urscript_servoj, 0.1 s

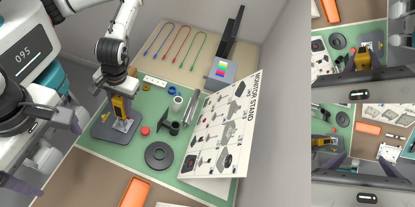R joints 131 45 -98 104 -56 103 -118, 380 -200 358, 0 0 -100, 0 -100 0, 128. L joints 109 24 -100 108 106 -83 -11, 388 56 183, 0 0 -100, -100 5 0, 42. Torso joints 361. Base. Camera 607 -271 770, -16 55 -82, 94 33 4
servoj([2.2916, 0.7856, -1.7066, 1.8225, -0.9800, 1.8051, -2.0681]) # right
rq_move(0) # right
servoj([1.9021, 0.4186, -1.7470, 1.8925, 1.8478, -1.4407, -0.1959]) # left
rq_move(172) # left
set_torso([0.361])
set_base([0.000, 0.000, 0.0000])

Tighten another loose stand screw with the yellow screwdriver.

servoj([2.2915, 0.7863, -1.7068, 1.8237, -0.9801, 1.8046, -2.0677]) # right
servoj([1.8998, 0.4181, -1.7480, 1.8930, 1.8451, -1.4396, -0.1951]) # left
rq_move(192) # left
